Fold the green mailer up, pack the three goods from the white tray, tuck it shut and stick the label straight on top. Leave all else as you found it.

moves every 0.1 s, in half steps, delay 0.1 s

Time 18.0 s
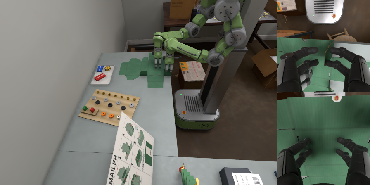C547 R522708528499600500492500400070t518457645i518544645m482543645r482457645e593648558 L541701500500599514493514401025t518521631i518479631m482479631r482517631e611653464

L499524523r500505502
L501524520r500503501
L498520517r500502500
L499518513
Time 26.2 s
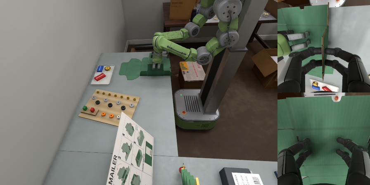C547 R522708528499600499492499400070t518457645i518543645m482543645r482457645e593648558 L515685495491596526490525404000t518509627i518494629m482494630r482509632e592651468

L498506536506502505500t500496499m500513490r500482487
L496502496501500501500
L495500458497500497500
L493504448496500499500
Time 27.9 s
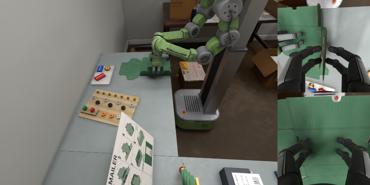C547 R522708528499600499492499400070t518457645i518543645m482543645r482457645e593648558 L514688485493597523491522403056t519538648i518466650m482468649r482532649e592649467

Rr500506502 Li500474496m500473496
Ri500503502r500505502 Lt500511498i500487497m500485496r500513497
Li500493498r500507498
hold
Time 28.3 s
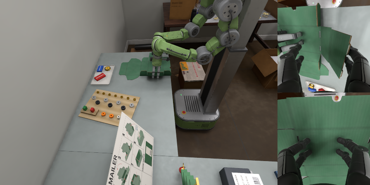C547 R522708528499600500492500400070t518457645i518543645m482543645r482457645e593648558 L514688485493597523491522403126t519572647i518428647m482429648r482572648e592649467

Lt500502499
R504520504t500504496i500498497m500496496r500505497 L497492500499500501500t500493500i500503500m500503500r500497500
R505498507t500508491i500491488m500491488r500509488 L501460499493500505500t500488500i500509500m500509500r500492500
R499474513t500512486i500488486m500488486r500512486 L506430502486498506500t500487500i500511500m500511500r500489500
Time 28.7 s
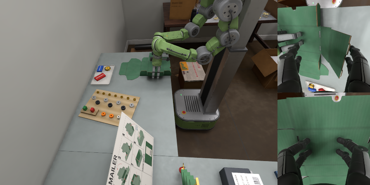C547 R522708528499600500492500400068t518459643i518543644m482541643r482459644e593648558 L514686485492597522491521403126t519571647i518428647m482428647r482572647e592649467

R479456530497500500500t500510489i500488489m500489490r500509489 L512420513483498507500t500490499i500511499m500510499r500489499
R463464550494500500500t500507493i500490494m500490495r500509494 L517430529485498505500t500494499i500510499m500510499r500490499
R452482567492500501500i500490498m500490498r500509498 L518460546486498501500t500495500i500511500m500510500r500489500
R443496573492500501500t500502499i500494499m500494499r500506499 L516488560490500496500t500496500i500512500m500511500r500488500
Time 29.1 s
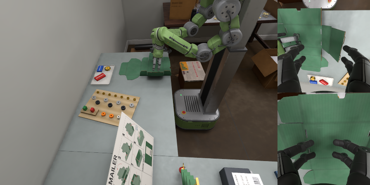C547 R516702536500600497492497400040t518471631i518528631m482527631r482472631e589645559 L516671489488599511492510401100t519558646i518442646m482442647r482558646e592643469

R439502574492500501500t500504500i500495500m500496500r500505500 L514504566491500495500t500495500i500512500m500512500r500487500
R436502575493500502500t500506500m500498500 L514510566491500495500t500493500i500510500m500511500r500490500
R439502574492500503500i500498499m500498499r500502499 L513518560494500495500t500492500i500505500m500505500r500495500
R447508568492500503500t500508498i500491496m500491496r500509496 L514530553495500493500t500492500i500503500m500504500r500497500
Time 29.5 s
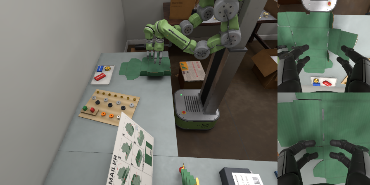C547 R503702552500600491493491401030t518476630i518522630m482522631r482478631e579643564 L519672503491600503492502400080t519551646i518455647m482455647r482545647e589642473

R461530551496500502500t500502500i500499500m500499500r500501500 L512544540495500493500t500500501i500507500m500506500r500493500
R473546530497500500500t500503499i500493498m500493498r500507498 L506556527497500495500t500487500i500526496m500526496r500475496
R487532512499500501500t500498501i500504502m500504502r500496502 L502564513500500494500t500498500i500500501m500501500r500501500
R499510501t500499501 L502564507501500496500t500497499i500494500m500495500r500506500
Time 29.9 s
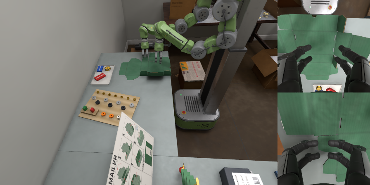C547 R495709561500599486493486401020t518480630i518517629m482517629r482483629e572643567 L521683510496600500493499400058t519542647i518469645m482468646r482531645e587646476

L503560503501500496500
L503558503t500501500m500493500
L501554501501500499500
L501550501i500499500
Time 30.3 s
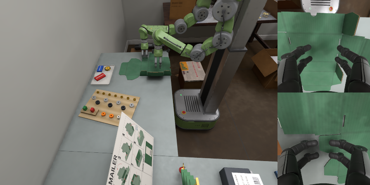C547 R495709561499599486493486401026t518479631i518521630m482521630r482479630e572643567 L521696511500600500493500400070t519543646i518458646m482458646r482542646e587651476

L501546499
L501544499
L501542499
L503538500
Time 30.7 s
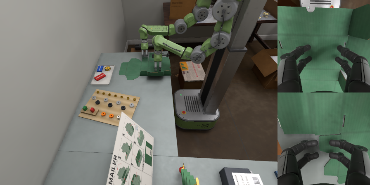C547 R494709561499599486493486401026t518479631i518521630m482521630r482479630e572643567 L521706511500600500493500400070t519543646i518457646m482457646r482542646e588654475

L503522500
hold
Lr500499501
Lm500498501
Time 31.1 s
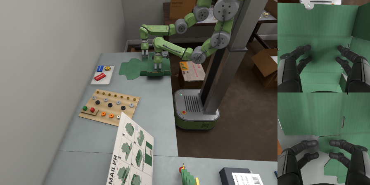C547 R495709561499599486493486401026t518479631i518521630m482521630r482479630e572643567 L521708512499600501493500400070t519544646i518458646m482458646r482544646e588654475

L504520496t500498501i500498502
Lm500497501r500499502
R499500501 Lr500498502
R497500503 Li500497502
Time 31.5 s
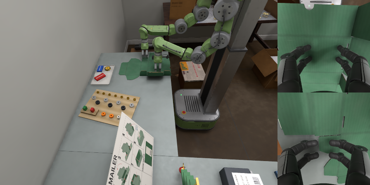C547 R495709561499599486493486401026t518479631i518521630m482521630r482479630e572643567 L521708512499600501493500400070t519543647i518458646m482458647r482543646e588654475

R497508503 Lm500497501
R499522499
R498522493 Lt500498499i500497501
R498510487 Lm500497500
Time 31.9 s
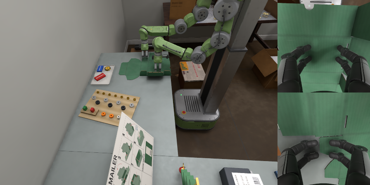C547 R495712561499599486493486401026t518479630i518521630m482521630r482479630e571643567 L521708512499600501493501400069t519543647i518458647m482457647r482543647e588654475

R498502487 Li500496501
R498502487 Lt500501500
R499498489
R499492492
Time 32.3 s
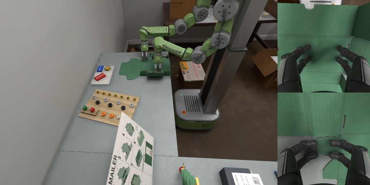C547 R494712560499599487493487401028t518476631i518521630m482521630r482477631e571643566 L521708512499600501493501400068t519542646i518459646m482456647r482544647e588654475

R499488492t500503499r500503499 Li500495501
R499486492t500504499r500504499 Li500494501r500497501
R499484492t500505498
R498482490t500506498r500506498 Lm500499500
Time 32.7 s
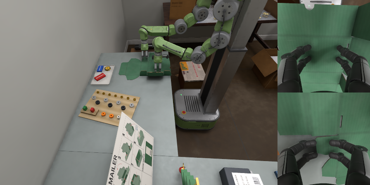C547 R494709559499599487493487401029t518475632i518521630m482521630r482476632e572643566 L521708512499600501493501400068t519542646i518459646m482456647r482544646e588654475

R499480486 Li500493501
R499476483t500507497r500506497 Lr500496501
R499476477t500507497r500507497
R500474470t500504498i500498499m500497499r500505498 Li500492501
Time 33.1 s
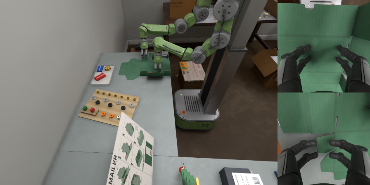C547 R494704557498599487493487401027t518478630i518521630m482521630r482478630e571642565 L520708512499600501493500400068t519542646i518459646m482456647r482544646e588654475

R499476465t500504499i500495498m500495498r500506498
R499482462r500504499 Lm500500499
R499488459t500502500 Li500492501
R499494456t500502500i500497499m500498499r500504499 Li500492501
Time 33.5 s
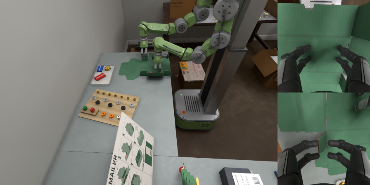C547 R493698550498599487493487401019t518482628i518516628m482516628r482482628e571640563 L520708512499600501493501400069t519542646i518458646m482456646r482543646e588654475

R500498457t500501501i500499500m500499500r500502500 Li500492501m500501500
R499504462t500499502i500501501m500501501r500500501
R498512469i500503501m500502501r500498502 Lm500501501r500497502
R497524479t500497502i500503501m500503501r500497502
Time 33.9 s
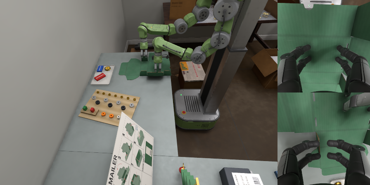C547 R493698542499599487493487401017t518484627i518516629m482516629r482484628e570640560 L520708511499600501493500400070t519543646i518457646m482457646r482542646e588654475

R499534483
R499536480t500498503i500499501m500499501r500498503
R496524478t500498501i500503501m500503501r500496502 L506522500500500497500
R497522479i500503501m500503501r500496502
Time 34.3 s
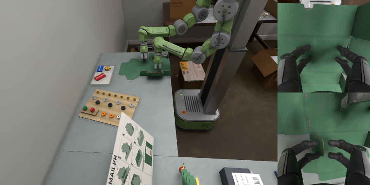C547 R493704538499599487493487401021t518481630i518518630m482518630r482482630e569641558 L520708512499600500493500400069t519543646i518457646m482457647r482543647e588654475

R499522483i500503501
R499520486r500497501 Lr500498501
R498512490 Li500492502
R498506496 L504522498m500499500
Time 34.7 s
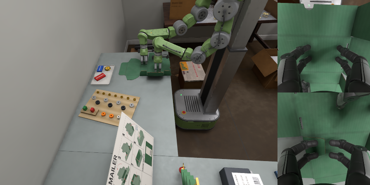C547 R493707535499599487493486401025t518479630i518521631m482521630r482477631e569642557 L520708512499600500493500400069t519543646i518457646m482458647r482543647e588654475

hold
Li500491501
Rr500501500
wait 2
R497502503r500501500
Rr500501500
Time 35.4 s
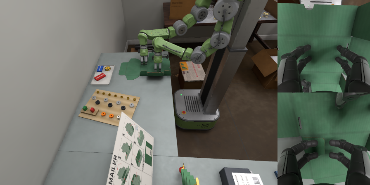C547 R492708535499599486493486401026t518479630i518521631m482521630r482478631e568642557 L520708512499600501493501400069t519543646i518458647m482457647r482543647e588654475

Rr500501500 Li500490501
Rr500501500
hold
R499494504r500501500 Li500490500
R500464518
R505436537r500501500
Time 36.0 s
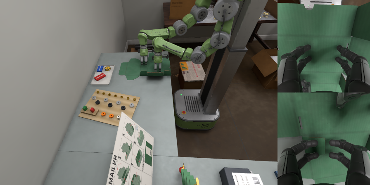C547 R492706535499599486493486401026t518479630i518521631m482521630r482479631e569641558 L520708512499600501493501400069t519543646i518457647m482457647r482543646e588654475

R520432550
R543448554
R569478545 Lm500501500
R590506534r500499500 Li500490501
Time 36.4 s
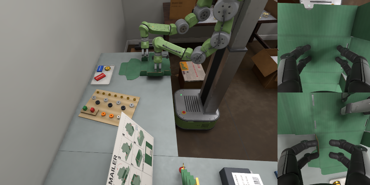C547 R499694545498599486493486401026t518479630i518521631m482521630r482480631e578642562 L520708512499600500493500400070t519543646i518457646m482457647r482543646e588654475

R600520530
R602522529 Lr500499501
R602522529
R601524528
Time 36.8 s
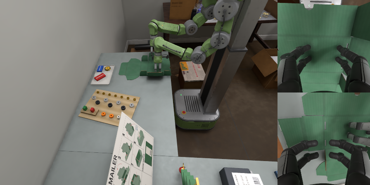C547 R520697552498599486493486401026t518479630i518521631m482521630r482479631e600647565 L520708512499600500493500400069t519543646i518457646m482457647r482543646e588654475

R601524528
R594528527
R572546518e574500498
R546562509e548502497
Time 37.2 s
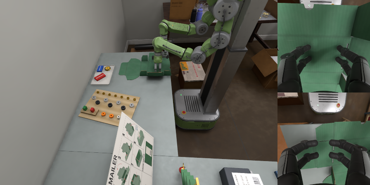C547 R541702557498599486493486401026t518479630i518521631m482521630r482479631e620648565 L520708512499600501493501400069t519543646i518457646m482457647r482543646e588654475

R520556502
R503538497 Li500489501
R497518492 Lr500499502
R498506487
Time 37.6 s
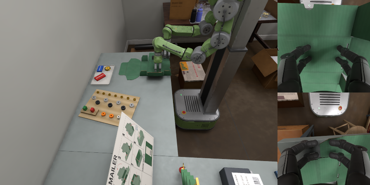C547 R545712558499599486493486401025t518479630i518521631m482521630r482479630e622649565 L520708512499600501493501400069t519543646i518457646m482457647r482543646e588654475

R499504486
R499502489t500499501
R499496492r500502501
R500490494
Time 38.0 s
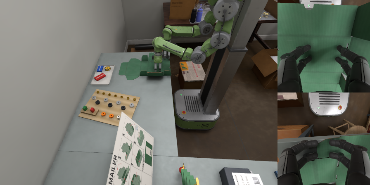C547 R545712556498599487493487401026t518479630i518521631m482521630r482476631e622649565 L520708512499600500493500400069t519543646i518458646m482457647r482543647e588654475

R498488496r500505499
R498486496r500506498 Li500488501r500499501
R498484493r500507498
R499480492r500508497
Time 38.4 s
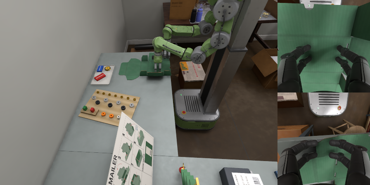C547 R545709555498599487493487401026t518478631i518521631m482521630r482475632e622648565 L520708512499600500493500400069t519543646i518458646m482457647r482543647e588654475

R498478487r500509497
R498476485r500510496
R497474479r500511496
R495474472r500512495 Li500487501
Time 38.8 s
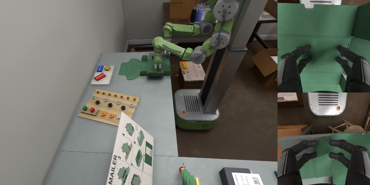C547 R545704553498599487492487401026t518478631i518521631m482521630r482474632e622647566 L520708512499600500493500400069t519543646i518458646m482457647r482543647e588654475

R496476465r500512496
R496482459r500512496
R496488456r500509499 Lr500498501
R495494458
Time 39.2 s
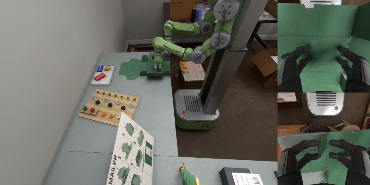C547 R544698547498599487493487401026t518478631i518521631m482521630r482485626e620647567 L520708512499600501493500400069t519543646i518458647m482457647r482543647e588654475

R495498461r500500503 Li500487501
R496504465r500497504
R496516475r500495504
R497528482r500494504
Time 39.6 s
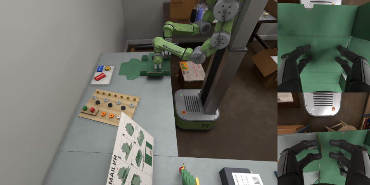C547 R544698538498599487493487401026t518479631i518521631m482521630r482488627e617648567 L520708511499600501493501400070t519543646i518457647m482457647r482543646e588654475

R497530482r500492505
R496524478r500494503 Lr500500501
R495522479r500495502
R497524482
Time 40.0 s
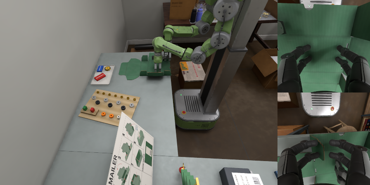C547 R543704534499599487493487401026t518479631i518521631m482521630r482480632e616649567 L520708511499600501493501400070t519543646i518457647m482457647r482543646e588654475

R498520485r500498500
R498518487
Rr500500499
R499504499 Li500487500
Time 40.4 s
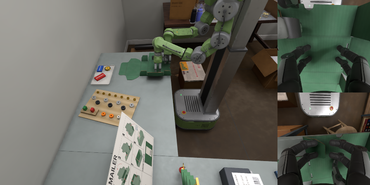C547 R543708531499599487493487401026t518478631i518521631m482521630r482477632e615650567 L520708512499600501493501400069t519543646i518457647m482457647r482543646e588654475

Rr500501499
Rr500501499
R499494504
R500466518r500501499
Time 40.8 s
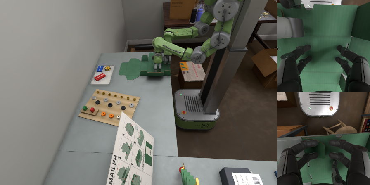C547 R543708531499599486493486401026t518478631i518521631m482521630r482478631e616650567 L520708511499600501493501400070t519543646i518457646m482457647r482543646e588654475

R499442534t500501500r500501500
R496434550 Lr500501502
R488444564 Lm500499500
R475474577
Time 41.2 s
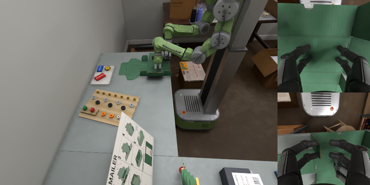C547 R543696539498599486493486401026t518479631i518521631m482521630r482479631e617647566 L520708512499600501493501400071t519543646i518456646m482457647r482543646e588654475

R461502583
R454516585
R451520585 Li500490501
R450522587
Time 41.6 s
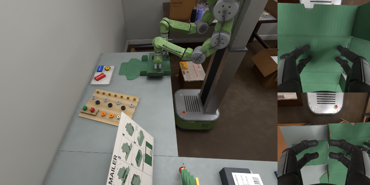C547 R535696557499599485493485401025t518479631i518521631m482521630r482479631e610646565 L520708512499600500493500400071t519543646i518455646m482457647r482543647e588654475

R451522585e450496509
R453522584e448496513 Li500491501
R455528578e450498517
R465546557
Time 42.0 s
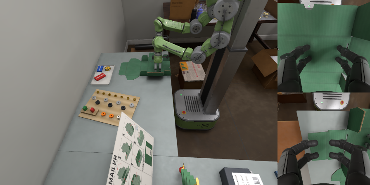C547 R525701574499599485493485401025t518479631i518521631m482521630r482479631e599646568 L520708512499600500493500400071t519543646i518455647m482457647r482543647e588654475

R476558533 Li500491501
R488552513
R496536499 Li500492501r500500501
R498518490
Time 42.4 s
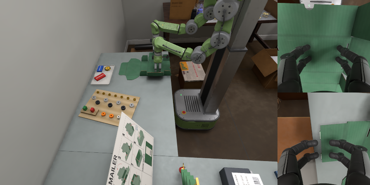C547 R521711581499599486493486401025t518479631i518521631m482521630r482479631e596648569 L520708512499600500493500400071t519543646i518456647m482457647r482543647e588654475

R498506485
R499504483t500499500
R499502486
R499496489 Li500493501
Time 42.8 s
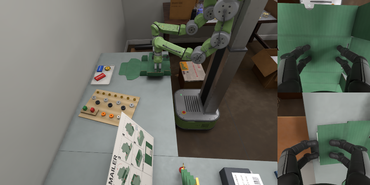C547 R521712578499599487493487401027t518477631i518521631m482521630r482479631e596648569 L520708512499600501493501400071t519543646i518456647m482457647r482544647e588654475

R499490492
R500486494t500504499 Lr500499501
R500484494t500505499
R499480492t500506498
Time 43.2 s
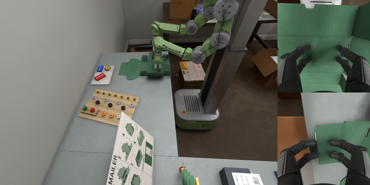C547 R521710578499599487493487401029t518475632i518521631m482521630r482478631e596648568 L520708512499600501493501400070t519543646i518456647m482457647r482544647e588654475

R499476489
R499474483t500507497 Lr500498501
R499472477t500508497 Li500493500
R498470472t500509497
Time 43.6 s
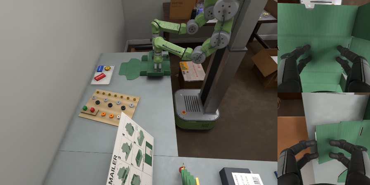C547 R521704576498599487493487401030t518475632i518521631m482521630r482479631e596646568 L520708512499600501493501400070t519543646i518457647m482457647r482544646e588654475

R498472466t500510496 Lr500497501
R498476460t500510496 Li500493501
R496484459t500510497
R497494470
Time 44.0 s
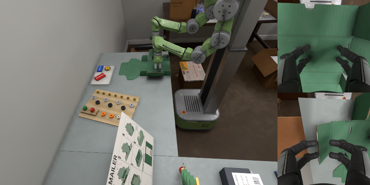C547 R520698571499599487493487401023t518482628i518521631m482521630r482479631e596645567 L520708512499600500493500400070t519543646i518456646m482457646r482544646e588654475

Rt500502502 Lm500501500r500497501
Rt500499503 Li500494501r500497501
Rt500497504
Rt500495505 Li500495501
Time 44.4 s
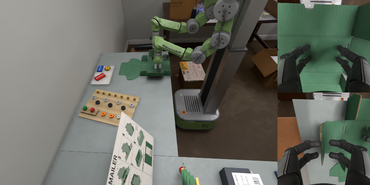C547 R520697568499599487493487401019t518486627i518521631m482521630r482479631e596645567 L520708512499600501493501400071t519543646i518456646m482456646r482544646e588654475

Rt500494505
Rt500494505
Rt500494505
R499506492t500502503i500495500m500495500r500505500 Li500496501r500496501
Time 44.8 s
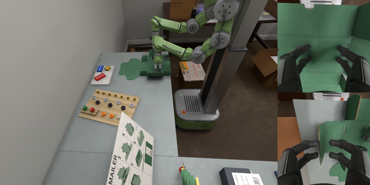C547 R520697569499599487493487401024t518481629i518521631m482521630r482479631e596645567 L520708512499600501493501400071t519543646i518456646m482457646r482544646e588654475

R499506480t500503502 Lm500501500
R499512477t500504501i500495500r500505500 Li500496502r500496502
R499522486t500501502i500495500m500495500r500505500
R501530493i500495500m500495501r500505500 Li500497502
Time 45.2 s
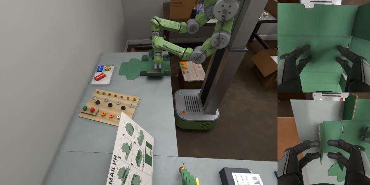C547 R520697566499599487493487401014t518486626i518516631m482516630r482483631e596645567 L520708512499600501493501400071t519543646i518456646m482457646r482543646e588654475

R500536497t500497505i500495500m500495500r500505500
R501536499t500496508i500495500m500495500r500505500
R500530500i500495500m500495500r500505500
Rt500495504i500495500m500495500r500501500
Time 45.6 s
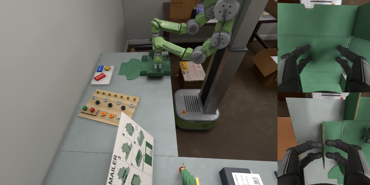C547 R521702566500599487493487401008t519487629i518510631m482511631r482488631e597647566 L520708512499600501493501400071t519543646i518456647m482457646r482543647e588654475

Ri500495500m500495500 Li500498501r500496501
Rt500503499i500498498m500498498r500503498
Rt500508496i500494495m500494495r500510494
Rt500512494i500489492m500489492r500515491 Li500498500
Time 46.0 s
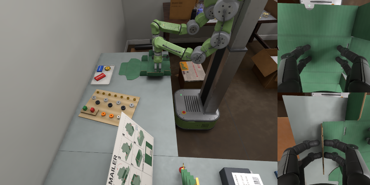C547 R520702566499599486493486401004t518486630i518506630m482506630r482489631e597647566 L520708512499600501493501400071t519543646i518456647m482457646r482543647e588654475

Rt500509495i500488492m500488492r500516491
Rr500516491
Lr500495501
hold
